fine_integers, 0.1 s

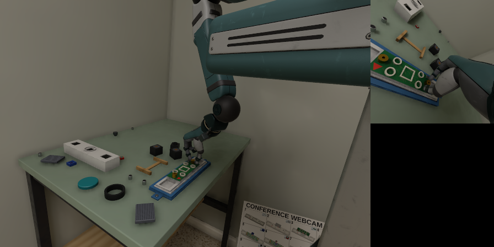R 373 7 838, 4 -13 -99, 99 17 2, 9, tips 15 30 124, 15 63 125, 6 44 74. Base. Camera -107 387 1133, 79 -55 -26, -55 -83 8
37326,670,83839,19549,23108,-1088,878,1547,2974,12420,1522,6312,12492,621,4390,7354,0,0,0

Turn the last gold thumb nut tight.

37240,1002,83691,13529,23977,-2692,1071,1454,3090,12418,1479,6358,12525,613,4399,7398,6,0,-7
